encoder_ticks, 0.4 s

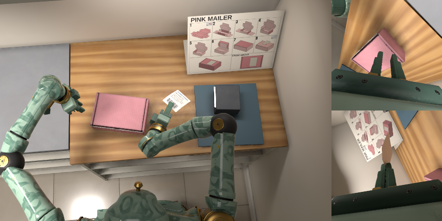R joints 106 15 -122 116 87 -141 105, 531 -140 1043, 84 -44 -32, -22 26 -94, 0. L joints 94 41 -84 74 136 -105 -1, 562 232 1027, -6 -29 -95, 92 37 -17, 20. Torso joints 342. Base. Camera 100 -75 2306, 31 -3 -95, -9 -100 1
3255,2217,665,3364,3037,445,3239,0,3114,2515,1092,2892,3594,853,2037,20,342,0,0,2048

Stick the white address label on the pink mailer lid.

3214,2134,702,3319,2758,673,2970,0,3111,2514,1093,2890,3592,855,2034,20,343,0,0,2048
